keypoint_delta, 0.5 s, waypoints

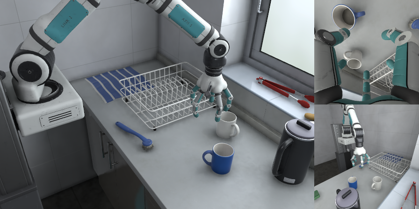R 196 657 959, 0 100 1, -32 -1 95, 110, tips 0 -67 147, 59 -19 147, 36 50 147, -36 50 147, -59 -19 147. Camera 882, 0 56 83, 100 0 0

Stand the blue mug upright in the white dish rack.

R554544415489499490512500506t500503500i502499500m501502500r499502500l498499500
